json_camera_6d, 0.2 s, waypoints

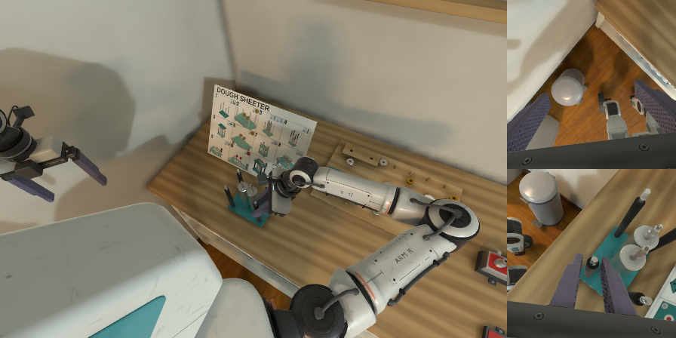R 10 129 830, -44 46 77, 5 -84 54, 27. L -467 50 672, 10 54 84, 95 -30 8, 128. Base. Camera 890, -10 -54 -84
{"right": {"position": [0.010, 0.129, 0.830], "rotation": [-0.895, -0.272, -0.353, 0.045, -0.843, 0.536], "gripper": 0.027}, "left": {"position": [-0.467, 0.050, 0.672], "rotation": [-0.299, -0.785, 0.542, 0.949, -0.304, 0.082], "gripper": 0.128}, "base": [0.000, 0.000, 0.000]}

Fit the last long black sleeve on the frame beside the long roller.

{"right": {"position": [0.010, 0.129, 0.830], "rotation": [-0.895, -0.272, -0.353, 0.045, -0.843, 0.536], "gripper": 0.028}, "left": {"position": [-0.467, 0.050, 0.672], "rotation": [-0.298, -0.785, 0.542, 0.949, -0.304, 0.082], "gripper": 0.128}, "base": [0.000, 0.000, 0.000]}
